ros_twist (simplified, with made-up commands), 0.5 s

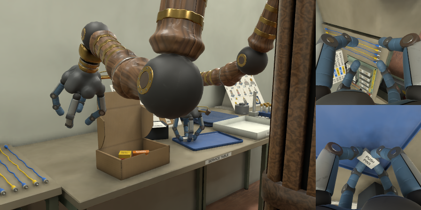R 675 -366 22, 0 0 -100, 56 83 0, 43, tips 0 -30 178, 21 0 178, 0 32 179, -21 0 179. L 569 282 241, 50 3 -87, -57 -74 -35, 70, tips 0 45 179, 45 0 179, 0 -44 179, -44 0 178. Base. Camera -329 709 442, 74 -65 -17, -66 -75 0

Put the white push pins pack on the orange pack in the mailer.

right_twist: {linear: {x: -0.029, y: 0.008, z: 0.134}, angular: {x: 0.00, y: 0.00, z: 0.00}}
right_gripper: {position: 0.029}
right_thumb: {thumb_x: 0.000, thumb_y: 0.000, thumb_z: 0.000}
right_index: {index_x: 0.000, index_y: 0.000, index_z: 0.000}
right_middle: {middle_x: 0.000, middle_y: 0.000, middle_z: 0.000}
right_ring: {ring_x: 0.000, ring_y: 0.000, ring_z: 0.000}
left_twist: {linear: {x: -0.001, y: 0.000, z: 0.001}, angular: {x: 0.00, y: 0.00, z: 0.00}}
left_gripper: {position: 0.070}
left_thumb: {thumb_x: 0.000, thumb_y: 0.000, thumb_z: 0.000}
left_index: {index_x: 0.000, index_y: 0.000, index_z: 0.000}
left_middle: {middle_x: 0.000, middle_y: 0.000, middle_z: 0.000}
left_ring: {ring_x: 0.000, ring_y: 0.000, ring_z: 0.000}
cmd_vel: {linear: {x: 0.000, y: 0.000}, angular: {z: 0.000}}
